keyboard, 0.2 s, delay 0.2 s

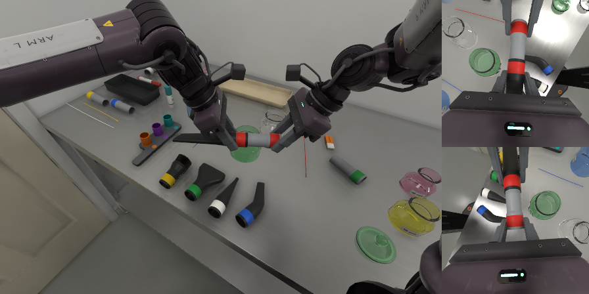R 132 346 343, -50 87 3, 6 0 100, 34. L 28 347 349, 50 87 -3, -6 0 -100, 35. Base. Camera 1364, 0 73 68, 100 0 0

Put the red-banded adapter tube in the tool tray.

R> x34 L> z27
